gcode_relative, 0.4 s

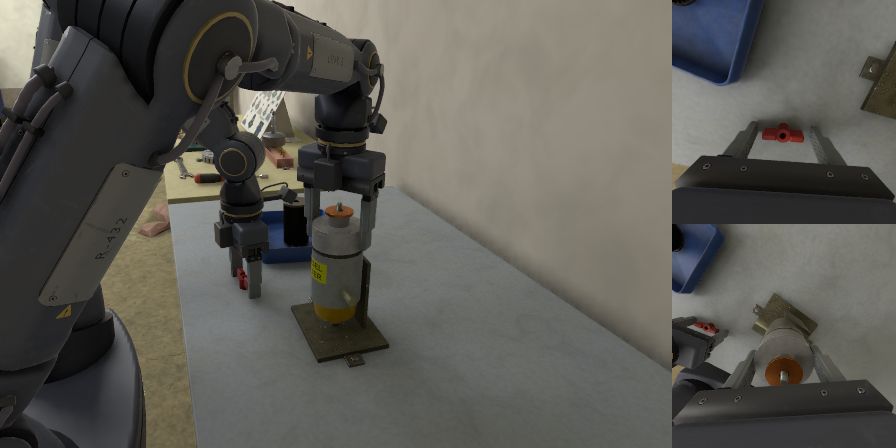R 461 36 162, 1 0 -100, 65 -76 0, 73. L 352 196 15, 0 0 -100, 19 -98 0, 74. Base. Camera 242 -524 429, 33 86 -39, 94 -34 4

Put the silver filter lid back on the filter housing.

T1 G91 G1 X-0.1 Y0.3 Z-3.8 A0.0 B0.0 C0.0 S98.2
T2 G91 G1 X-0.4 Y0.6 Z0.4 A0.0 B0.0 C0.0 S42.0
